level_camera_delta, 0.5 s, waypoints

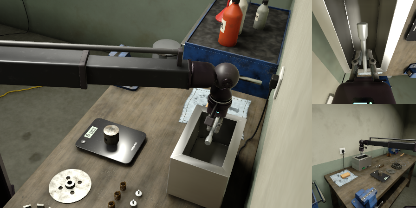R 218 719 772, -1 100 0, -93 -1 37, 10. Camera 1807, 4 63 77, 100 -6 0

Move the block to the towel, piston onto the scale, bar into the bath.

R499577500500500500491
